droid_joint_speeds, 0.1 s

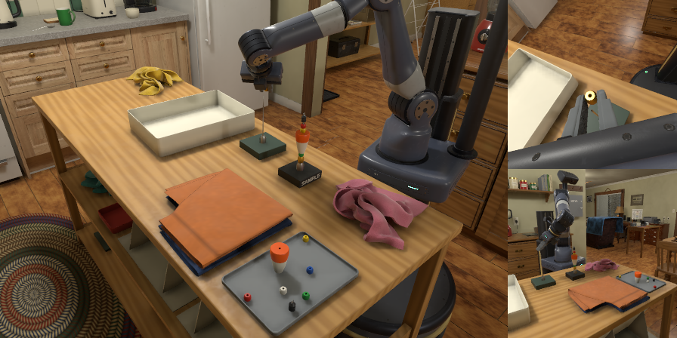R joints 36 34 73 -39 96 -60, 314 -361 210, -63 -31 -71, -45 89 1, 16. Torso joints 439. Base. Camera 1227 318 621, -67 -53 -52, -62 78 0

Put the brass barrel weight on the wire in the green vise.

[-0.03, 0.05, -0.04, 0.01, 0.02, 0.03, 0.90, 0.000, 0.000, 0.000, 0.00]
